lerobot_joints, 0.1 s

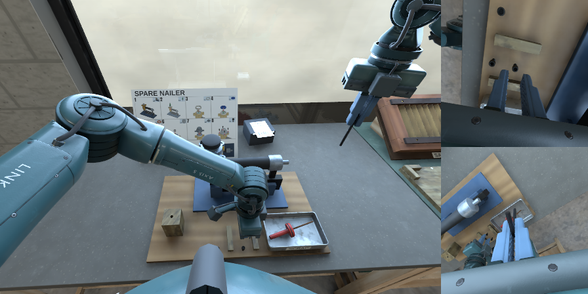R joints 114 61 -99 97 -76 101 -120, 451 -326 353, 0 1 -100, -39 -92 -1, 4. L joints 89 -6 -119 91 -92 61 7, 344 -83 65, 0 0 -100, 100 0 0, 19. Torso joints 459. Base. Head -3 42. Camera 113 -4 593, 74 -4 -67, -5 -100 0
{"right_j1.pos": 114.2, "right_j2.pos": 60.6, "right_j3.pos": -98.8, "right_j4.pos": 97.2, "right_j5.pos": -76.2, "right_j6.pos": 100.7, "right_j7.pos": -120.0, "right_grip.pos": 4, "left_j1.pos": 89.0, "left_j2.pos": -5.8, "left_j3.pos": -119.1, "left_j4.pos": 90.7, "left_j5.pos": -91.7, "left_j6.pos": 60.9, "left_j7.pos": 7.0, "left_grip.pos": 17, "t1.pos": 459.0, "forward.pos": 0.0, "left.pos": 0.0, "turn_left.pos": 0.0, "pan.pos": -3.0, "tilt.pos": 42.3}

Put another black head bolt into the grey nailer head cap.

{"right_j1.pos": 114.2, "right_j2.pos": 60.6, "right_j3.pos": -98.8, "right_j4.pos": 97.2, "right_j5.pos": -76.2, "right_j6.pos": 100.7, "right_j7.pos": -120.0, "right_grip.pos": 0, "left_j1.pos": 88.1, "left_j2.pos": -6.1, "left_j3.pos": -119.7, "left_j4.pos": 89.9, "left_j5.pos": -92.2, "left_j6.pos": 60.4, "left_j7.pos": 7.0, "left_grip.pos": 17, "t1.pos": 459.0, "forward.pos": -0.3, "left.pos": 0.1, "turn_left.pos": 0.0, "pan.pos": -3.0, "tilt.pos": 42.3}
